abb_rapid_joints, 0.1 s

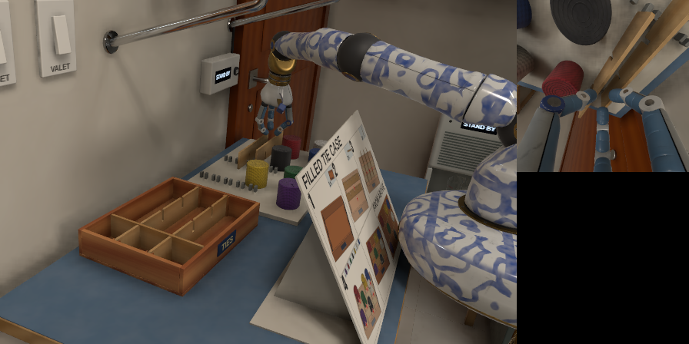R joints 12 79 -63 42 59 69 -47, 644 -368 914, 11 -19 -98, 99 -1 11, 21, tips 0 -18 147, 16 9 146, -16 9 147. Torso joints 582. Base. Camera 213 905 1337, 31 -87 -39, -92 -37 10
MoveAbsJ [11.7,78.7,-62.8,41.9,59.2,69.0,-46.7], vmax, fine, tool0;
g_MoveTo 20.6;
Set_thumb [0.0,-18.2,146.6];
Set_index [15.8,8.9,146.4];
Set_middle [-16.2,9.0,146.7];
Set_torso [581.6];
Set_base [0.0,0.0,0.0];

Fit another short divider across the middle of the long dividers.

MoveAbsJ [11.5,78.5,-62.7,42.5,59.4,68.4,-47.0], vmax, fine, tool0;
g_MoveTo 21.1;
Set_index [16.0,8.9,146.4];
Set_middle [-16.2,9.1,146.7];
Set_base [0.1,0.2,0.0];
